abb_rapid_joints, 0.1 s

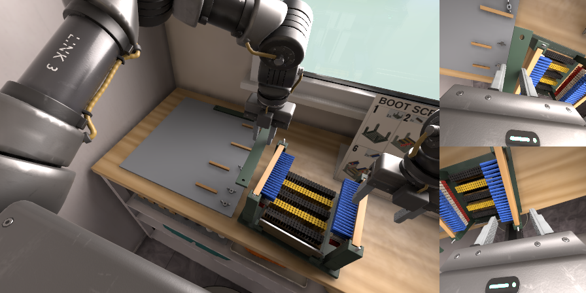R joints 120 30 -113 130 -68 15 17, 419 -201 226, 0 0 -100, -16 -99 0, 68. L joints 115 6 -118 92 -63 24 -7, 537 70 208, 0 0 -100, -6 -100 0, 29. Torso joints 737. Base. Camera 122 29 630, 61 25 -76, 38 -93 0
T_ROB_R: MoveAbsJ [120.2,29.7,-112.9,129.6,-68.2,15.3,16.9], vmax, fine, tool0;
T_ROB_R: g_MoveTo 68.1;
T_ROB_L: MoveAbsJ [115.1,5.5,-118.4,92.4,-63.3,23.7,-7.1], vmax, fine, tool0;
T_ROB_L: g_MoveTo 29.3;
Set_torso [737.1];
Set_base [0.0,0.0,0.0];

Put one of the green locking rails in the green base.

T_ROB_R: MoveAbsJ [120.2,29.5,-112.8,129.5,-68.2,15.4,17.0], vmax, fine, tool0;
T_ROB_L: MoveAbsJ [115.1,3.1,-119.0,91.7,-61.9,24.0,-10.5], vmax, fine, tool0;
T_ROB_L: g_MoveTo 0.5;
